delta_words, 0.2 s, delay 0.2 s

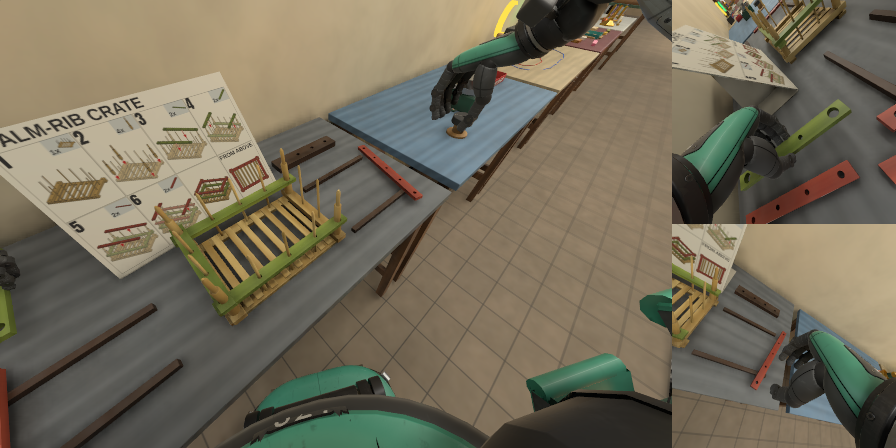R 222 199 419, 0 100 0, -55 0 84, 40, tips 14 19 124, 21 74 125, 4 74 125, -12 75 122, -28 77 109. L -603 403 158, -1 100 1, -76 0 -65, 20, tips 16 -29 124, 21 -65 125, 4 -64 125, -13 -63 122, -28 -61 109. Base. Head -14 44. Camera 465, 2 78 62, 100 -3 0

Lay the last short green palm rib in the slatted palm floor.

R right 0 open 1t500500500i500500500m500500500r500500500l500500500 L right 1 up 105 near 1 tipaway 0 close 15t501474490i500516495m501508497r501504498 B500500500
